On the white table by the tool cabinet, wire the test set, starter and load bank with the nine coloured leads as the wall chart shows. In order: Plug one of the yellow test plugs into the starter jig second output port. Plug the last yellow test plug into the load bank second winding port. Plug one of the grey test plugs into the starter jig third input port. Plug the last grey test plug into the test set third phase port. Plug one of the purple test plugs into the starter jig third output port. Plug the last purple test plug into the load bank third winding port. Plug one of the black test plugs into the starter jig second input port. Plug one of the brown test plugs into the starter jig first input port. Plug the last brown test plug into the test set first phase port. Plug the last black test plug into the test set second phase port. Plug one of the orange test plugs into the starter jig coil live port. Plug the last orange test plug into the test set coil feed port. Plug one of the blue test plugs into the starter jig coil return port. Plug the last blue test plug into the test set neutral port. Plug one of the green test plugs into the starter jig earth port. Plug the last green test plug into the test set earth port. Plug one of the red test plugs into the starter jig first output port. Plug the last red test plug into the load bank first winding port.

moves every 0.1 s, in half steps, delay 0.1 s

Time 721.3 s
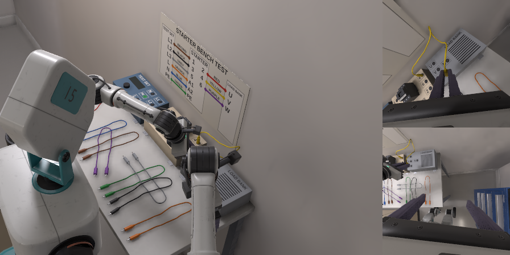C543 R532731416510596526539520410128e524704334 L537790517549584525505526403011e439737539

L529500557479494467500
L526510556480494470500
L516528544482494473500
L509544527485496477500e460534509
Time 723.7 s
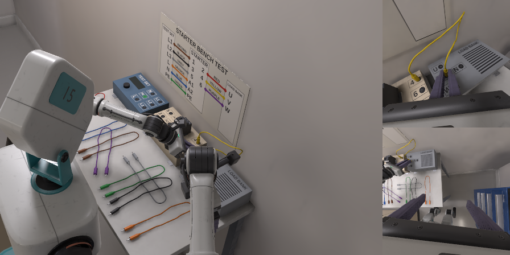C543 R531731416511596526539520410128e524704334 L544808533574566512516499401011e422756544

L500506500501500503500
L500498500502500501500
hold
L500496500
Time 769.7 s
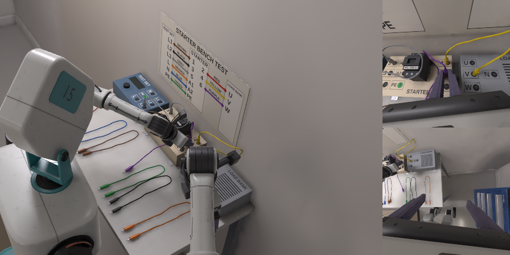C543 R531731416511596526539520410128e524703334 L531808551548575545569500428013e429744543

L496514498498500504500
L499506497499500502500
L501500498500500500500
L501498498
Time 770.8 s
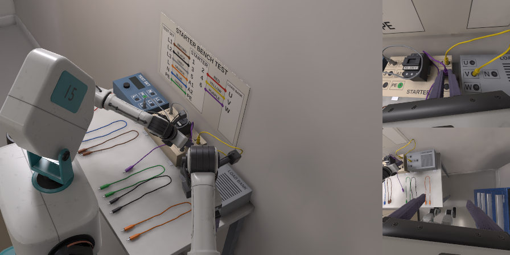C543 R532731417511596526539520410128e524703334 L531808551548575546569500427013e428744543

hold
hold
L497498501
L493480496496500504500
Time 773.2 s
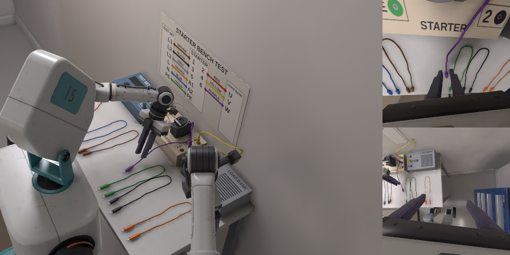C543 R532731417511596526539520410128e524704334 L482818539469589466573499432022e430746543

hold
L500500500
hold
L498500499500500500500
L484500483495502506500
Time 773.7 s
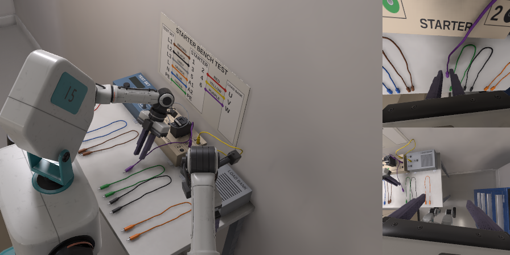C543 R532731417511596526539520410128e524704334 L480819539467588465573500432022e432748542

L468500466488506510500
L463508459487508513500
L467518463487506513500
L479528476486506515500
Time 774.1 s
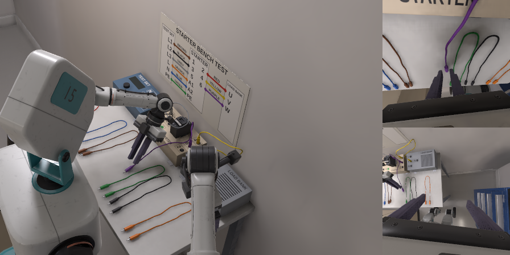C543 R532731416511596526539520410128e524704334 L474820532459582460570500429022e430750542

L490530488487506513500
L497526496491506509500
L500516500496504504500
L498508499
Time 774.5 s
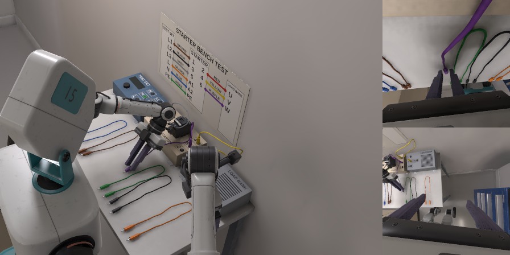C543 R532731417510596526539520410128e524704334 L472826529451575455567500426022e436755538

hold
hold
L501500503500500500478
hold
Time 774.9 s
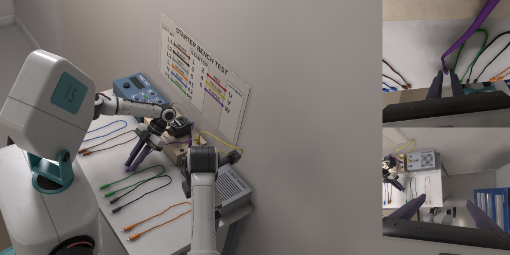C543 R532731417511596526539520410128e524704334 L472827529450574455567500426022e437756538

hold
hold
hold
hold
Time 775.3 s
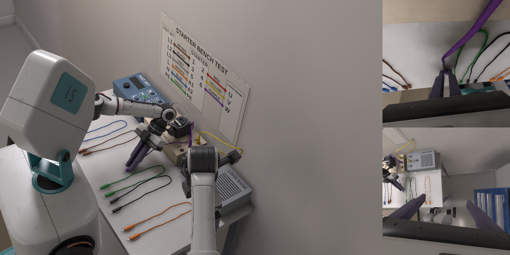C543 R532731417510596526539520410128e524704334 L472827529450574455567500426013e437756538

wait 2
L503482499505500494500e484476514
L510462498513498487500e464460527
L526446497519498480500
L545442496521500477500
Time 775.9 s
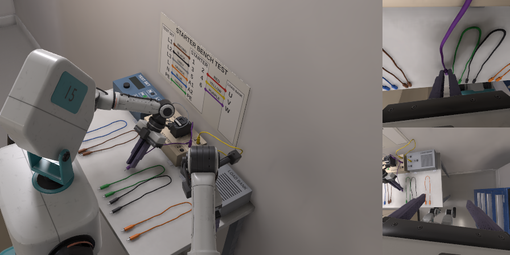C543 R532731417510596526539520410128e524704334 L474821529456580460567500426013e433751540

L560442497522500473500
L570444495523498471500
L574446495525498472500
L574448495525500472500
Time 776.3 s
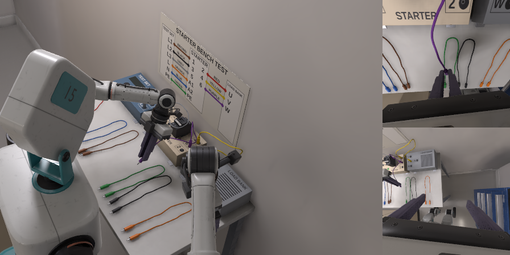C543 R532731417510596526539520410128e524704334 L487809528474593475568500426013e430743543

L572448494525500472500
L572448494526500471500
L572448494526498471500
L572450494526498471500e513464491
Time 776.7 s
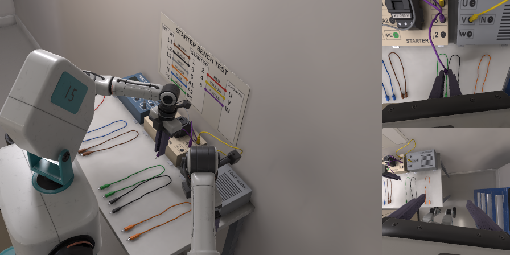C543 R532731417510596525539520410128e524704334 L503797527494600495568500426013e433736542

L572452494526500471500
L572454496525500472500
L573460497525500472500
L576470500526500471500
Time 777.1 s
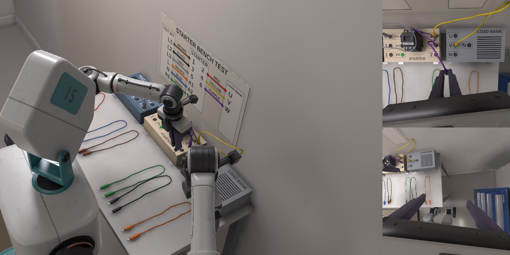C543 R532731416511596525539520410128e524704334 L519787526515598514568500427013e437729539

L576486505526500471500
L572508507526498471500
L546546506524498474500
L520572501522500478500
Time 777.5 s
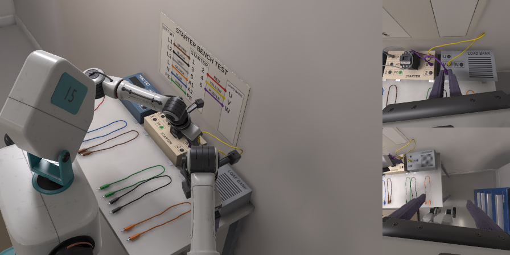C543 R532731416511596526539520410128e524704334 L535786527535588533569500428013e442729536

L503574499516500481500e491534509
L497558496511500488500
L496542498505500494500
L498530499504500497500
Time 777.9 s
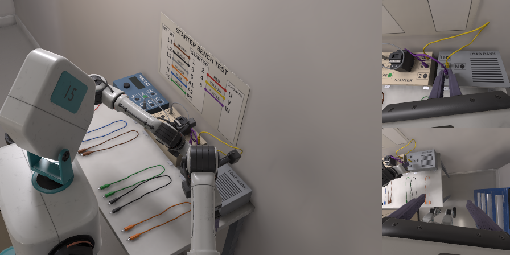C543 R532731417511596526539520410128e524703334 L535800527545579542569500428013e442736537

L500518500
L498514499
L497516501499500502500
L499518502
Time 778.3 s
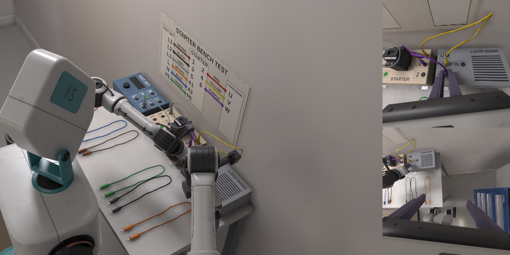C543 R532731416510596526539520410128e524703334 L535804527545578543569500428013e442739537

L500512500
hold
hold
L497518501498500504500
L497528501496500504500
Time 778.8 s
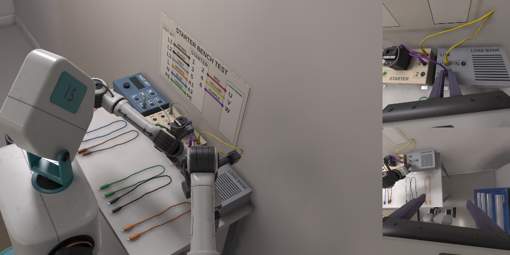C543 R532731416511596526539520410128e524703334 L535805527545578543569500428013e442740537

L496536500495500506500
L491542500
L491542500496500507500
L491532500
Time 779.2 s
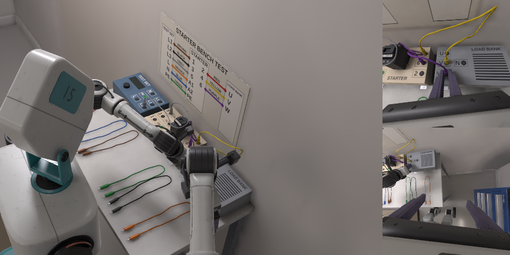C543 R531731416511596526539520410128e524703334 L535808527545578543569499428013e442741537

L494522499496500507500e506498496
L497510501498500504500
L497502501499500502500
L499496502500500500500
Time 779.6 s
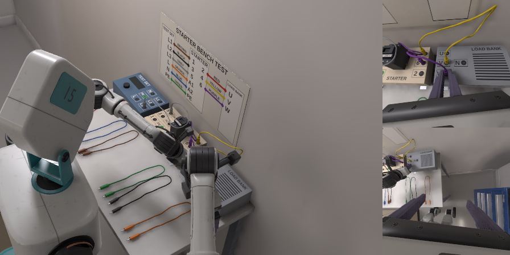C543 R532731416511596526539520410128e524704334 L535808527545578543569500427013e442740537

hold
hold
L500494500500500500510
L500494500502500501506
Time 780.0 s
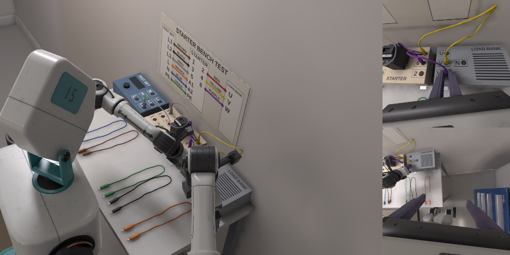C543 R532731417510596526539520410128e524704334 L535808527545578542569499427013e442740537

hold
hold
L498498499
hold
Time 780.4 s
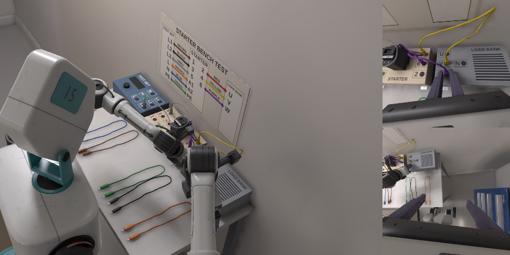C543 R532731416511596526539520410128e524704334 L535807527545578543569500427019e442740537

L496492498497500501500
L491472491493500505500
L485450486489500512500
L477434479483502521500
